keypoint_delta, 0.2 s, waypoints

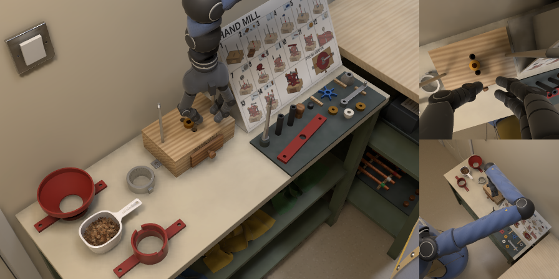R -3 959 859, 3 100 2, 93 -4 37, 24, tips 0 -24 176, 15 23 177, -15 22 178. Base. Camera 1095, 0 78 63, 100 0 0

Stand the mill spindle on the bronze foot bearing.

R548485477496501500505500501t500499501i500501501m500502500 B500500500
